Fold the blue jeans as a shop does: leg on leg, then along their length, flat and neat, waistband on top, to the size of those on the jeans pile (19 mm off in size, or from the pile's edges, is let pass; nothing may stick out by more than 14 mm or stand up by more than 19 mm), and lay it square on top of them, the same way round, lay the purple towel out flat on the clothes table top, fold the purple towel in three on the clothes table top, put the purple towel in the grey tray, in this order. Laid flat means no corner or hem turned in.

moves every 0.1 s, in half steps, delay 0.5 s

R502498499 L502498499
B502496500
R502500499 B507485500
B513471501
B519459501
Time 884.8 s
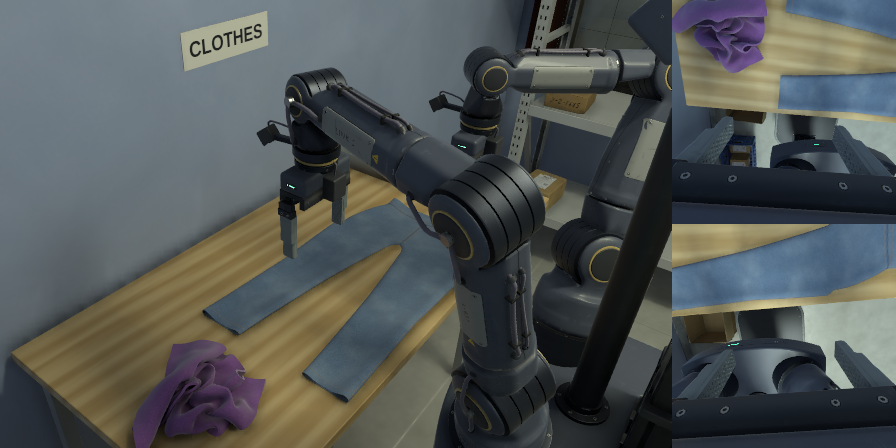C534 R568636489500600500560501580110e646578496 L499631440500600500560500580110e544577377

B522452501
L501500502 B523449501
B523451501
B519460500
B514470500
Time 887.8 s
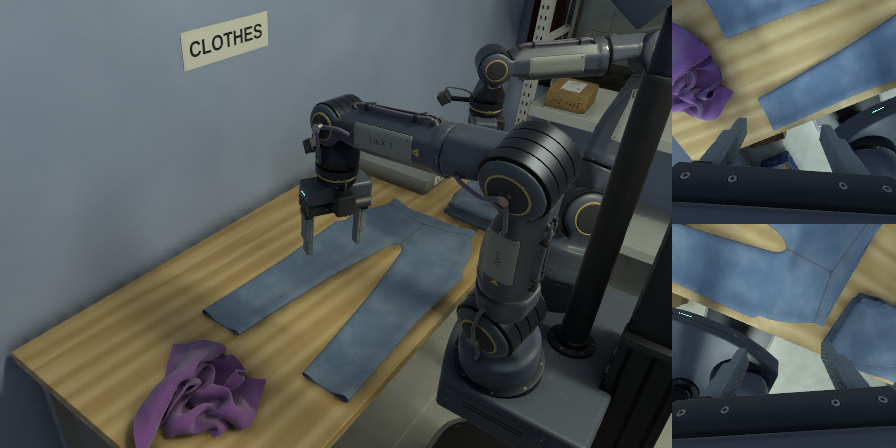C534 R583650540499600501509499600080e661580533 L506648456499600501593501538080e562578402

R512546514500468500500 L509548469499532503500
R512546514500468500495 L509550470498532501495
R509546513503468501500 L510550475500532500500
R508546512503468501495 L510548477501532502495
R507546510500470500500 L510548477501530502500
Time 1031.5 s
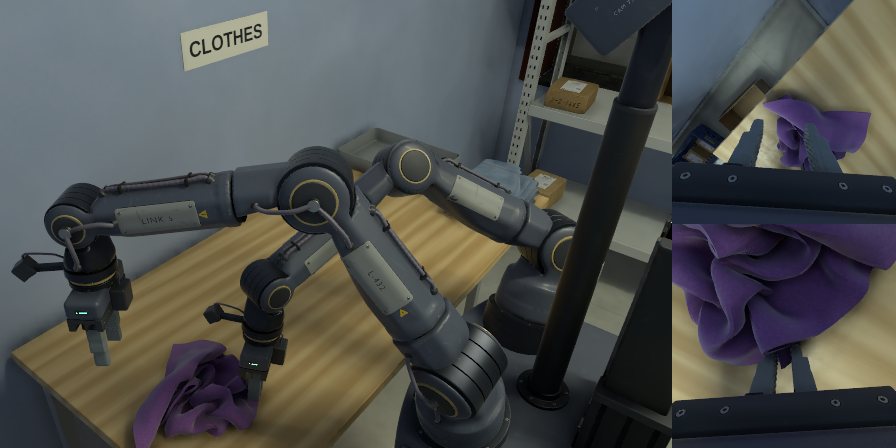C534 R473708428488599490509512599015e537619478 L423663409500600495498505600045e500592411

hold
hold
hold
hold
hold
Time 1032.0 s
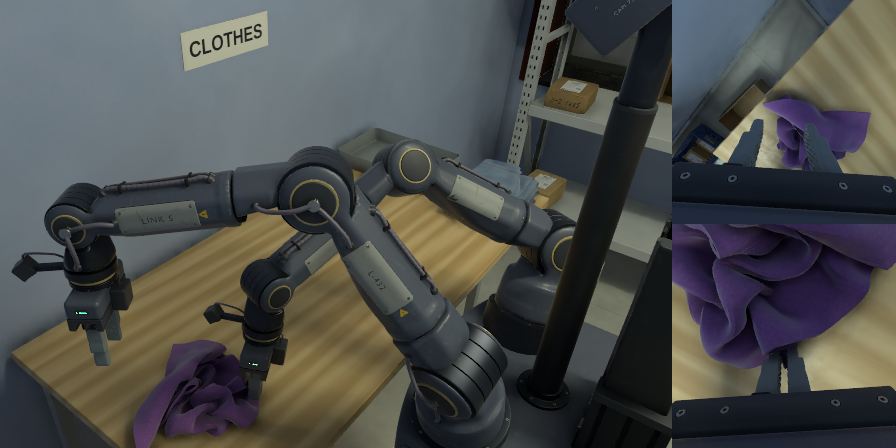C534 R473708428488599489509512599006e537619478 L423663409500600495498505600045e500592411

R507494505502496499500
R514484509501494497500
R516476510503494496500 L505496502
R517472511503494496500 L505496504
R520474512503492496500 L503500510
R522478516503492496500 L499506521
R523482519503492496500 L499508530
R527486522503492496500 L502508535e497508524
R529490526504490498500 L503510537
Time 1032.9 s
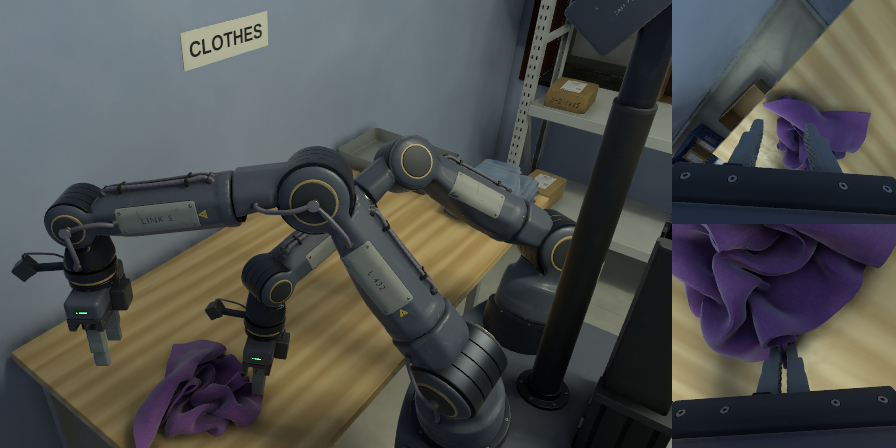C534 R474706430490599490506511599005e538617480 L423663409501600495498505600045e500592411

R531490525504490498500 L502512539
R532490526503490496500 L503514541
R533492530503490496500 L505516545
R534494532503488496500 L508518546
R536492531503488496500 L508522546
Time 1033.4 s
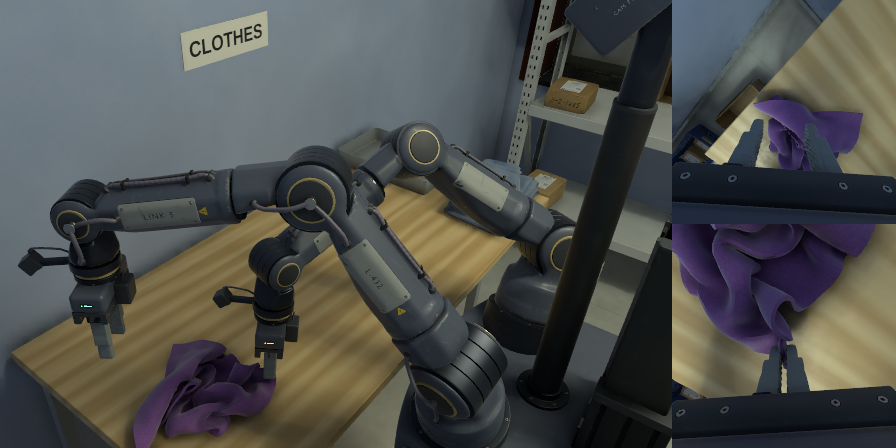C534 R480700434494599492499508600005e541612484 L422665414500600495498505600045e500593414

R535494534501490497500 L510522542
R535496534502492499500 L513524543
R534496532504492498500 L516526544
R533496530503490496500 L515528542
R531496529501492497500 L514530540
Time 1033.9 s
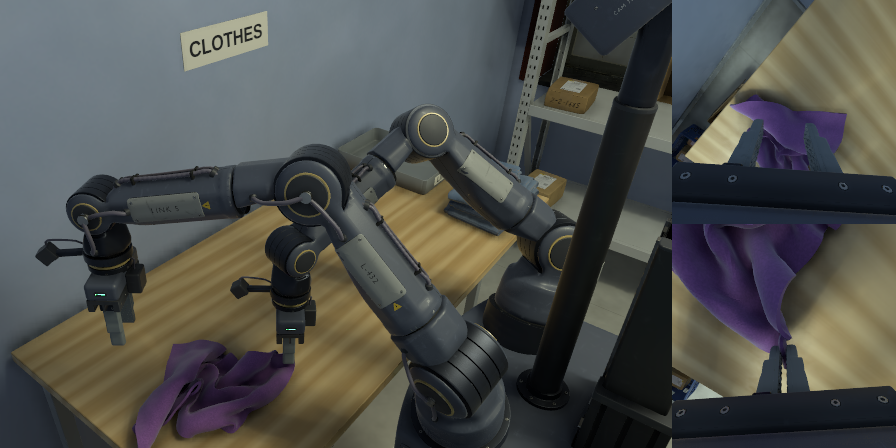C534 R488699442497600494490506599005e545607490 L423670426500600495498505600045e499595420

R528496528502494499500e515494528 L513530538
R526498525502494499500e513496525 L515532537
R520500521501494497500 L516530535
R514500513 L516530530
L516530528
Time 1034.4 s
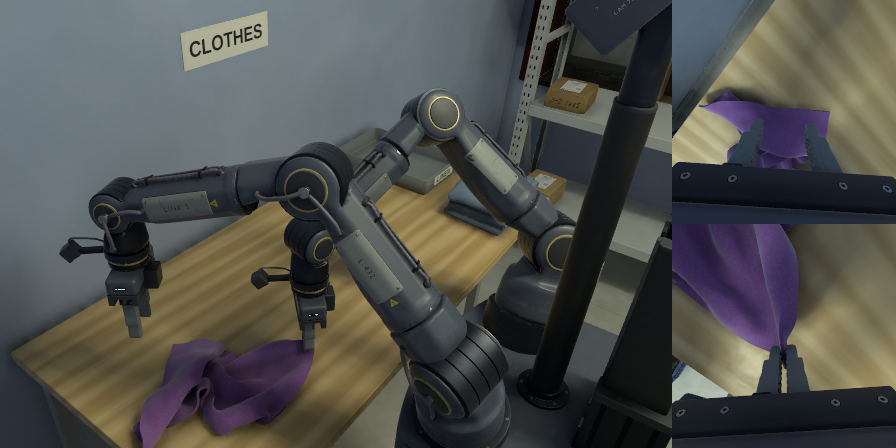C534 R497698450500600496481504598005e550602497 L425677437500600495498505600045e499597426

L516528526
L514526522
L513522520
L513518516
L509510509
